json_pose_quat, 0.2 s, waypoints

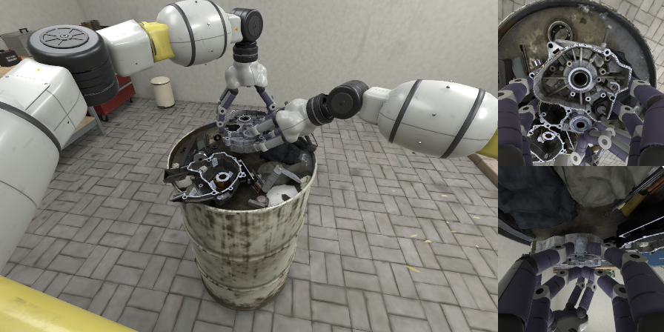R 832 188 994, 27 75 -61, -94 34 0, 21, tips 30 -23 234, 29 24 233, -29 10 229, -29 -10 229. L 917 262 986, -1 -1 -100, 45 -89 1, 187, tips 30 105 235, 29 -107 235, -29 -106 235, -29 79 235. Camera 153 25 1437, 73 22 -65, 28 -96 0
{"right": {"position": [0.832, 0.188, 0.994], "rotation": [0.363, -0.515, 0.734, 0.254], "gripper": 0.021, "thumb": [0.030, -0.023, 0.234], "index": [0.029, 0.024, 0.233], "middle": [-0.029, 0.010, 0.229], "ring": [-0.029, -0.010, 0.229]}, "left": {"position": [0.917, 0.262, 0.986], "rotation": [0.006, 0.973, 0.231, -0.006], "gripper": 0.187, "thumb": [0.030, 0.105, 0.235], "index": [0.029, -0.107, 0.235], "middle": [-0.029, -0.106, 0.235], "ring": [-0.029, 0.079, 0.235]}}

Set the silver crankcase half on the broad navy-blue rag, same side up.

{"right": {"position": [0.832, 0.149, 0.998], "rotation": [0.361, -0.522, 0.727, 0.262], "gripper": 0.006, "thumb": [0.030, 0.000, 0.224], "index": [0.029, -0.011, 0.218], "middle": [-0.029, -0.009, 0.220], "ring": [-0.029, 0.010, 0.220]}, "left": {"position": [0.913, 0.224, 0.993], "rotation": [0.001, 0.969, 0.248, -0.002], "gripper": 0.172, "thumb": [0.029, 0.071, 0.239], "index": [0.029, -0.055, 0.240], "middle": [-0.029, -0.054, 0.240], "ring": [-0.029, 0.035, 0.231]}}
